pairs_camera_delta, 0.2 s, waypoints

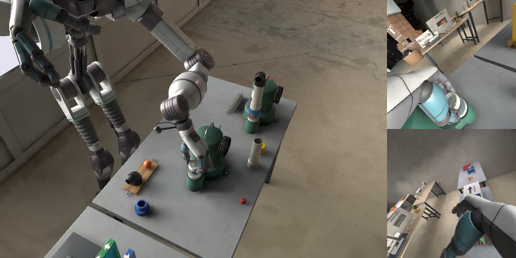R -246 -158 645, 82 54 19, -43 80 -42, 119, tips 21 -14 152, 30 130 154, 6 130 155. L 6 143 1258, -1 71 70, -78 -45 44, 43, tips 22 -25 154, 34 -87 155, 9 -89 155. Base. Camera 1125, 1 -72 -70

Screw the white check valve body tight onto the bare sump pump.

R: position x=+1 y=-1 z=+0 rotation rx=+0.0 ry=+0.0 rz=+0.1 | L: position x=+0 y=-1 z=+1 rotation rx=-0.9 ry=+20.1 rz=+20.4 grip=-16 thumb thumb_x=+2 thumb_y=-30 thumb_z=-8 index index_x=-2 index_y=+14 index_z=-4 middle middle_x=-1 middle_y=+15 middle_z=-5 | base forward=+0 left=+0 turn_left=+0.0
